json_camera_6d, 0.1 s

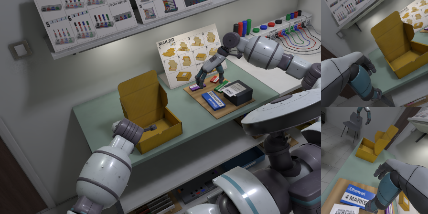R 276 -131 1570, 9 76 64, -97 22 -13, 92, tips 21 2 153, 30 114 155, 6 114 155. L -147 155 1218, 2 66 75, 51 63 -58, 59, tips 22 -18 153, 30 -98 155, 6 -98 155. Base. Camera 1879, -11 -76 -64
{"right": {"position": [0.276, -0.131, 1.570], "rotation": [0.241, 0.606, -0.759, -0.966, 0.224, -0.127], "gripper": 0.092, "thumb": [0.021, 0.002, 0.153], "index": [0.030, 0.114, 0.155], "middle": [0.006, 0.114, 0.155]}, "left": {"position": [-0.147, 0.155, 1.218], "rotation": [0.857, -0.399, 0.326, 0.515, 0.632, -0.579], "gripper": 0.059, "thumb": [0.022, -0.018, 0.153], "index": [0.030, -0.098, 0.155], "middle": [0.006, -0.098, 0.155]}, "base": [0.000, 0.000, 0.000]}

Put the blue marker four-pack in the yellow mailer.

{"right": {"position": [0.281, -0.132, 1.596], "rotation": [0.352, 0.574, -0.739, -0.930, 0.301, -0.209], "gripper": 0.093, "thumb": [0.021, 0.002, 0.153], "index": [0.030, 0.114, 0.155], "middle": [0.006, 0.114, 0.155]}, "left": {"position": [-0.147, 0.155, 1.218], "rotation": [0.857, -0.400, 0.326, 0.515, 0.632, -0.579], "gripper": 0.060, "thumb": [0.021, -0.017, 0.153], "index": [0.030, -0.097, 0.155], "middle": [0.006, -0.098, 0.155]}, "base": [0.000, 0.000, 0.000]}
